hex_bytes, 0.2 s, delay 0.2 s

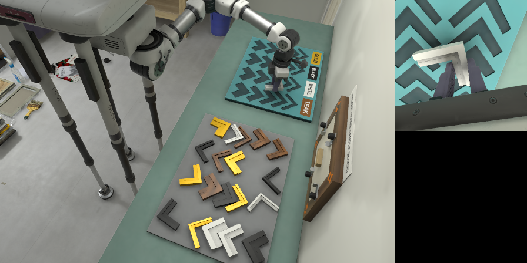R 329 831 900, 0 100 0, -1 0 -100, 22. Base. Camera 896, 0 79 62, 100 0 0

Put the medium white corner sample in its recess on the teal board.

88C6FB8237F87FB642E45800800800
